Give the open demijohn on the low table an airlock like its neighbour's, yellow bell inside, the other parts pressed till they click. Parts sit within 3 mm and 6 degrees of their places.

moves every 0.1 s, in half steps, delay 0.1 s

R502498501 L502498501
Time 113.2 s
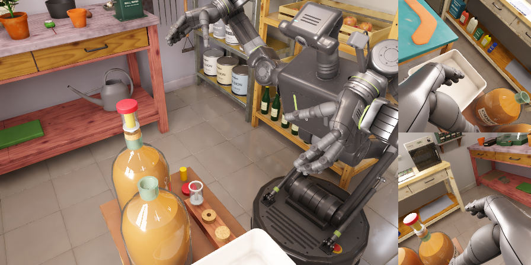C536 R489578469472561426405493530096t515488623i521606624m504606625r487607622l472604602e529582570 L544593367419556517501473596096t515512623i521394624m504394625r487393622l472396602e635600342

Lm500502500
Li498500500m500519499r500511501l500502501
Li496500500m500544485r500542494l502524507
Li495500500m501556462r502564467l506554496
Lm502542456r503552448l507562468
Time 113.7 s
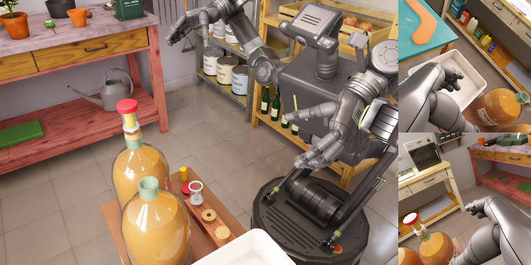C536 R489578469472561426405493530096t515488623i521606624m504606625r487607622l472604602e528582570 L544593367419556517501473596076t515512623i517395624m505447601r488449604l476436606e635600342

Li498500500m502519468r502525456l504539454
Ll502512462
Lm501501493
Li500501500m500500495r500499495l501499494
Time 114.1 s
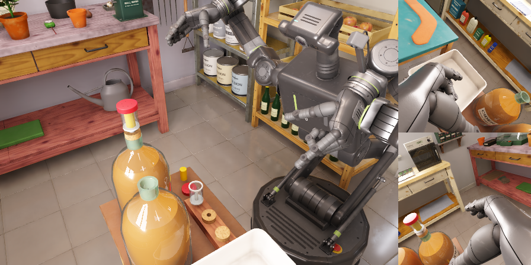C536 R489578469472561426405493530096t515488623i521606624m504606625r487607622l472604602e528582570 L544593367419556517501473596072t515512623i516395624m506457577r490461571l479461561e635600342

L500506504t500494501i499506501l500500498
L495518508497500501500t500489501i499511501l500500499
L485540517496500500500t500488501i500514501
L476560523494500499500t500487500i500514500
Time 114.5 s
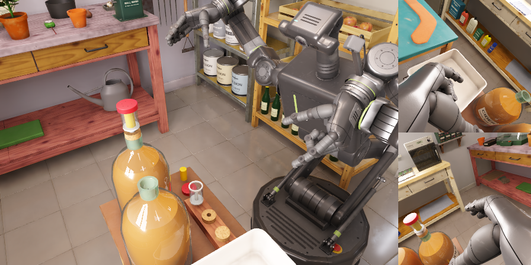C536 R489578469472561426405493530096t515488623i521606624m504606625r487607622l472604602e529582570 L543597369419556516501475597056t515502624i515406625m506456574r490460567l479461560e633601341

L469576530492500497500t500487500i500512500
L466586535492500497500t500493500i500505500
L465594537492500497500t500494500i500504500e449520499
L465594537492500497500t500496500i500504500r500500499e443522500
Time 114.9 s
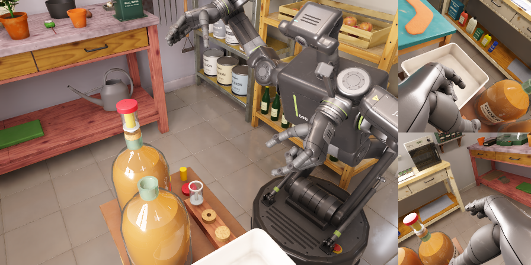C536 R489578469472561426405493531096t515488623i521606624m504606625r487607622l472604602e529582570 L535616375420559512501480598040t515491624i515416625m506456574r490460567l479461560e624606340

L465592537491500499500t500489500i501512500m500500498r500500497l500500498e436524505
L465594537491500499500t500499500i500502500m500500501r500500499l501500500
L465592537492500497500t500501500i500497500m500500501
L465594537490500496500m500500501r500500501l500500501
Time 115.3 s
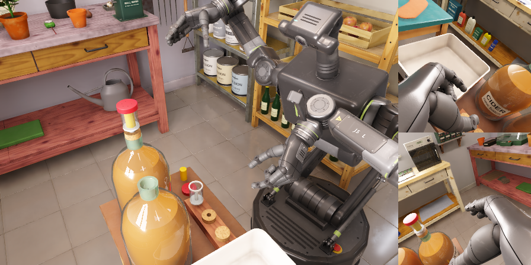C536 R489578469472561426405493531096t515488623i521606624m504606625r487607622l472604602e529582570 L528636383421560509500486599033t515487624i515421625m506457574r490460565l479461559e610612342

L463594536490500496500i500497500e422542522
L464594534491500499500e430542525
L463594533491500499500e433548529
L464592532492500497500
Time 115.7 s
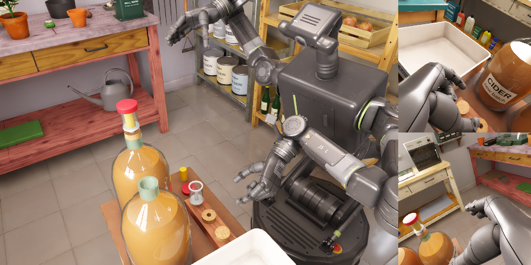C536 R489578469472561426405493531096t515488623i521606624m504606625r487607622l472604602e529582570 L519657391422562504500493600036t515488624i515419625m506456574r490460566l478461560e594622347

L467590527492500497500
L468584520492500497500e460568529
L474564515494500499500e478568524
L481546507496500500500e492562516
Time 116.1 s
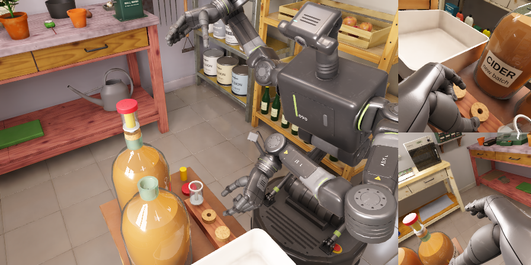C536 R488578469472561426405493531096t515488623i521606624m504606625r487607622l472604602e529582570 L511675395423564501500499600036t515488624i515419625m506456574r490460566l478461560e585636353

L492524502e502540508
Le502518504
L500498500
hold
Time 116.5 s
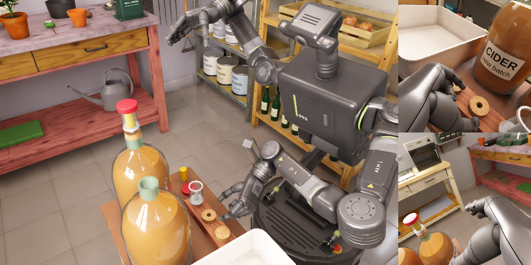C536 R489578469472561426405493530096t515488623i521606624m504606625r487607622l472604602e529582570 L510678395423564500500500600036t515488624i515419625m506456574r490460566l478461560e585641354

hold
hold
L503496499
L506494499
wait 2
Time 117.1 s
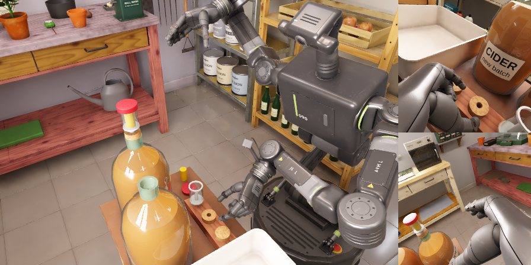C536 R489578469472561426405493530096t515488623i521606624m504606625r487607622l472604602e529582570 L511677395423564500500500600036t515488624i515419625m506456574r490460566l478461560e586641354

L500498500
L493506500
L483514501e497524508
L474524500e497540512
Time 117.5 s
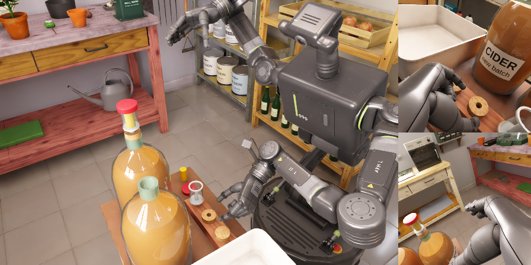C536 R489578469472561426405493530096t515488623i521606624m504606625r487607622l472604602e529582570 L509679395423564500500500600036t515488624i515419625m506456574r490460566l478461560e585643355

L467528500e497546517
L469526500e497538517
L478518501e499528513
L489508498e500516507
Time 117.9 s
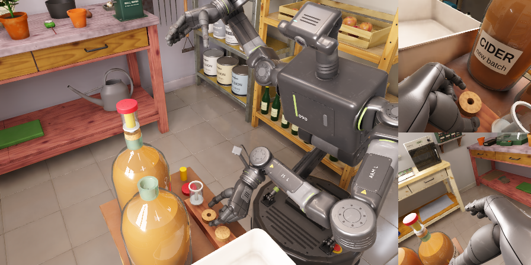C536 R489578469472561426405493530096t515488623i521606624m504606625r487607622l472604602e529582570 L502685396423564500500500600036t515488624i515419625m506456574r490460566l478461560e584651358

L498502499500500500500
hold
hold
Lt500494500i500505500
hold
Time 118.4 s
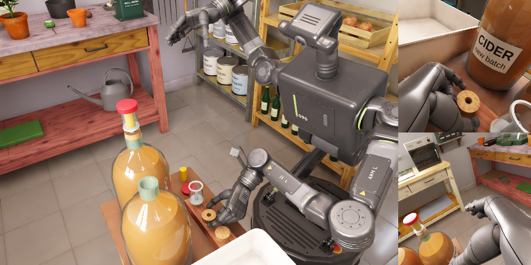C536 R489578469472561426405493530096t515488623i521606624m504606625r487607622l472604602e529582570 L502685395423564500500500600032t515486624i515421625m506456574r490460566l478461560e584652359

Li500505500
Lt500496500i500505500
Lt500496500i500505500
Li500505500
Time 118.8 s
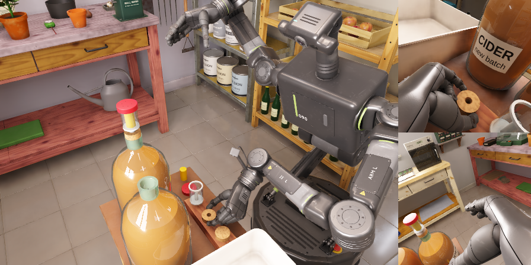C536 R489578469472561426405493530096t515488623i521606624m504606625r487607622l472604602e529582570 L502685395423564500500500600026t515482625i515426625m506456574r490460566l478461560e584652359

hold
Lt500488498i501512498m500500498r500500498l501500498
Lt501479495i502519495m500500497r500500497
Lt501477494i502521494m500500497l501500497
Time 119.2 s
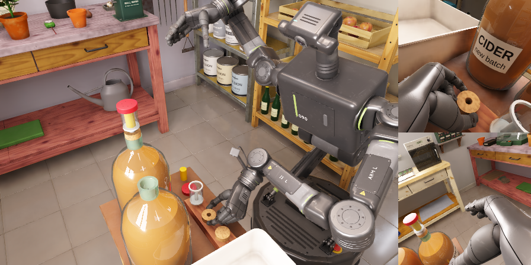C536 R489578469472561426405493530096t515488623i521606624m504606625r487607622l472604602e529582570 L502685395423564500500500600023t515480624i515427625m506456573r490460564l479461558e584652359

L502492501t502476494i503523494m500500497r500500497
L502480501m500500497r500500497l501500498e503512502
L502466501i503523494m500500497l501499498e507520504
L503460499m500500497r500500497l500499498e507520504
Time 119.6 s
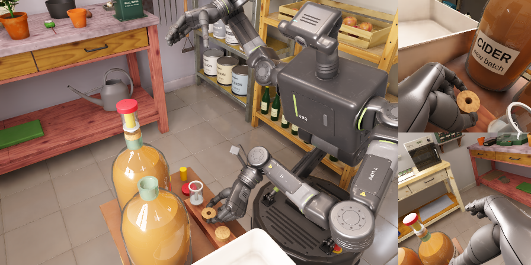C536 R489578469472561426405493530096t515488623i521606624m504606625r487607622l472604602e529582570 L502681396423564500500500600023t515480624i515428625m506456568r490460561l479460555e585654359

L501446498e501504503
L499430497500502500500m500500497r500499497l500500498e492482497
L493412493500504500500e487460490
L486402484499508502500m500500497r500499498l500499498e492448483
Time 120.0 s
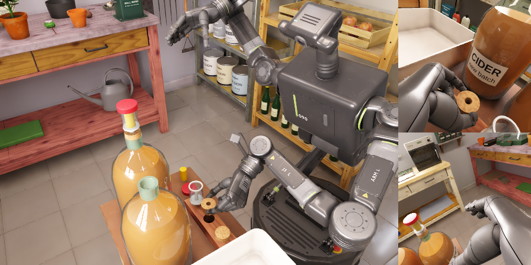C536 R489578469472561426405493530096t515488623i521606624m504606625r487607622l472604602e529582570 L501668395423564501502500600023t516480624i515428625m506456566r490459558l479460553e584650358

L479396477499512502500e498442480
L474398474500516500500e506442480
L469398471500518500500t501476494m500499499r500499499l500499499e507444481
L468402468500518500500e508448484
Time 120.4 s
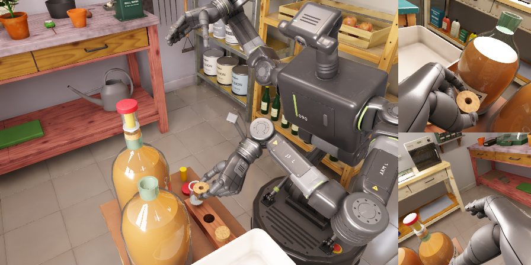C536 R489578469471560426405493530096t515488623i521606624m504606625r487607622l472604602e529582570 L495647390424564510513500599023t515480624i515428625m506456564r490459557l478459552e584638354

L466404467500518500500e506450487
L466400467499518502500r499499499e504448490
L466402467499518502500e501450494
L464404463502518501500e498452499
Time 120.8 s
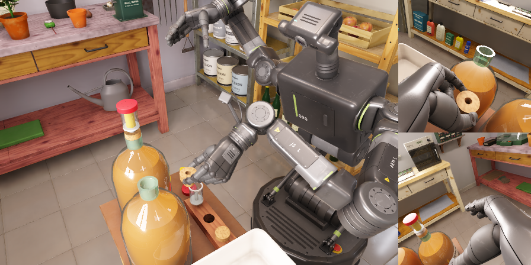C536 R489578469472561426405493530096t515488623i521606624m504606625r487607622l472604602e529582570 L486624383426564521527500596023t515480624i515428625m506455563r490457556l478458551e585627352

L458410457502516501500
L450416452499516502500
L445436449499516502500
L441460447499516502500
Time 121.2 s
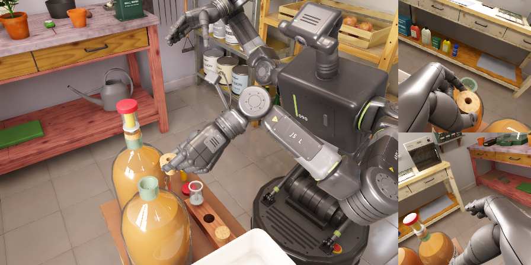C536 R489578469472561426405493531096t515488623i521606624m504606625r487607622l472604602e529582570 L475609373429564530539500592023t515480624i515428625m506455563r490457556l478458551e583619354

L450482452499512502500
L463498465500508500500e485494512
L479504480e491496506
R504496500 L494502491
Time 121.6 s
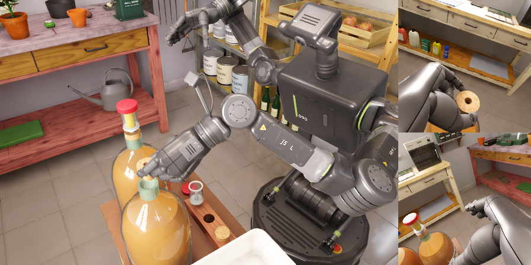C536 R489578469472561426405493530096t515488623i521606624m504606625r487607622l472604602e529583570 L468608367431565534544500590023t515480624i515428625m506455563r490457556l478458551e580617357

L502498497501500503500
hold
hold
L504504498
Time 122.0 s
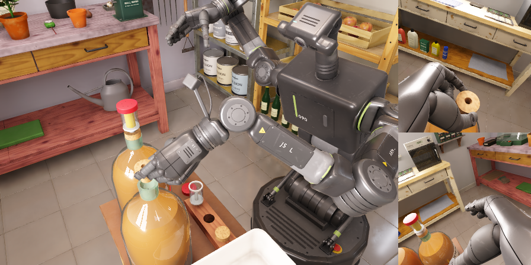C536 R489578469472561426405493530096t515488623i521606624m504606625r487607622l472604602e529583570 L468608366431564534544500590023t515480624i515428625m506455563r490457556l478458551e580617356

L504510498
L504512498
L506512499
L504512500
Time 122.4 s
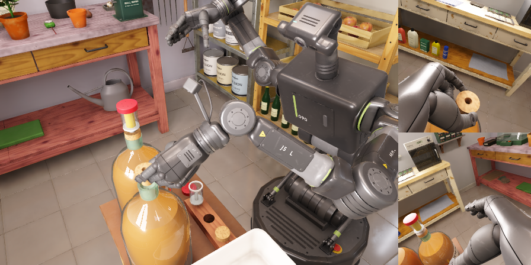C536 R489578469472561426405493530096t515488623i521606624m504606625r487607622l472604602e529583570 L468611366431564534544500590023t515480624i515428625m506455563r490457556l478458551e580619356

L503514499
L503514499
L503516499
L503514499
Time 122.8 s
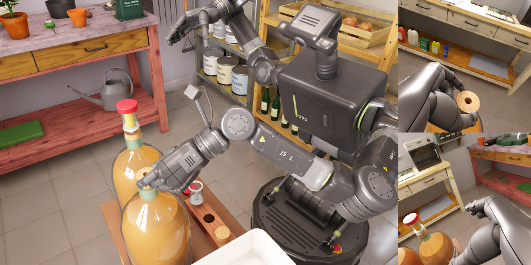C536 R489578469472561426405493530096t515488623i521606624m504606625r487607622l472604602e529583570 L468614366431564534544500590023t515480624i515428625m506455563r490457556l478458551e581621355

L503514499
hold
hold
hold
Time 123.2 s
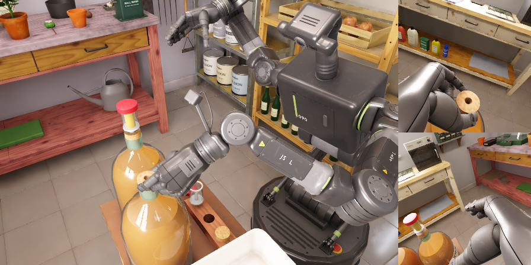C536 R489578469472561426405493530096t515488623i521606624m504606625r487607622l472604602e529583570 L468616366431564534544500590023t515480624i515428625m506455563r490457556l478458551e581623355

Lt500482496i503517496
Lt500494499i501506499
Lt500501500i500499500
Lt500501500i499499500
Lt500502500i500498500
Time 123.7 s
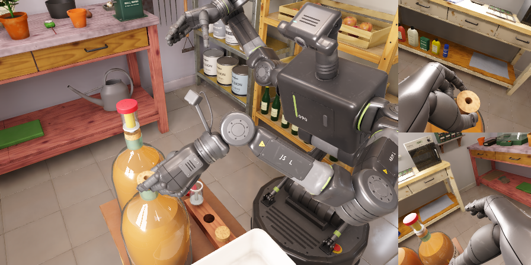C536 R489578469472561426405493530096t515488623i521606624m504606625r487607622l472604602e529583570 L468616366431564534544500590026t516482624i515426625m506455563r490457556l478458551e581623355

Lt500502500i500498500
Lt500505500i500495500m500500502r500501501l500501501
Lt500505500i500495500m500501506r501503503l500500503
Lm500502507r500502506l500501504
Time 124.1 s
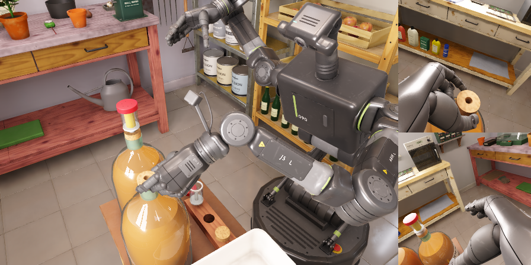C536 R489578469472561426405493530096t515488623i521606624m504606625r487607622l472604602e529583570 L468617366431564534544500590033t515486624i515421625m506456567r490460558l478458553e581623355

Li500498500m500501507l501502506
L502496501m500500505r500500503
L501484503499500497500m500499504r500500502l500500502
L496470507498500496500r500500502l500500502
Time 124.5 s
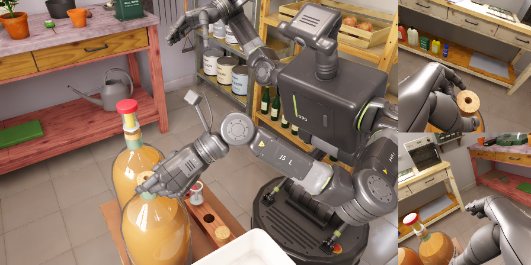C536 R489578469472561426405493530096t515488623i521606624m504606625r487607622l472604602e529583570 L468615366431565534544500590034t515487624i515420625m506457573r490460563l478460558e581622355

L479468522495500490500r500500502
L462480538492500483500r500500502
L454490544492500483500r500500502
L460500538492500486500r500500502e454464559
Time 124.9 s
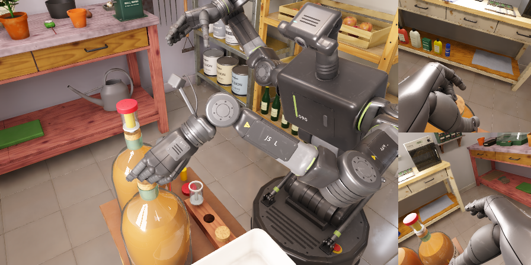C536 R488578470472561426405493531096t515488623i521606624m504606625r487607622l472604602e529583570 L460612373439573530544500590035t515487624i515420625m506456574r490460565l478460559e571614365

L475510525494498491500l501501500
L492516509
L500524500500500500500
L501522498
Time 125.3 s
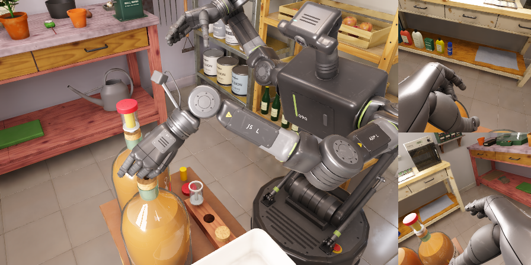C536 R489578469472561426405493530096t515488623i521606624m504606625r487607622l472604602e529582570 L457615375441576528544501590035t515487624i515420625m506456574r490460566l479461559e568612369

L502524501
L500532500l500499501
L498538499l499499501
L497544498
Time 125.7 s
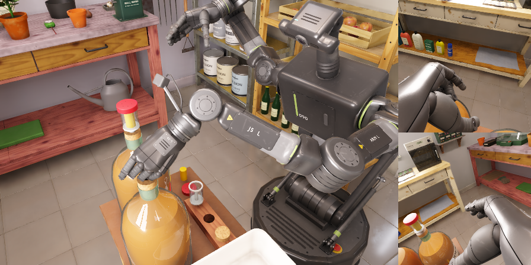C536 R489578470472560426405493530096t515488623i521606624m504606625r487607622l472604602e529582570 L458616376441577527544503590035t515487624i515420625m506456574r490460566l480461559e568613369

L496544500
Ll499499502
hold
L495542497512498503500r501500500l498500502
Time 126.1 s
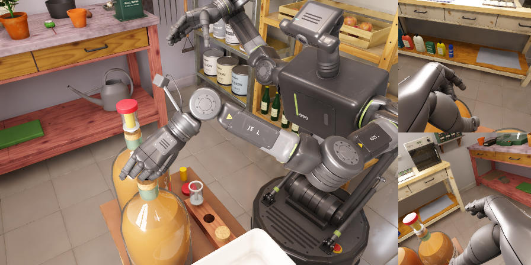C536 R489578470472561426405493530096t515488623i521606624m504606625r487607622l472604602e528582570 L458616376442578525545504589035t515487624i515420625m506456574r490460567l480461559e568613369

L495540497t500501500i500498500
L495528497
L495514497l497500502
L497498498r501500499l498499501
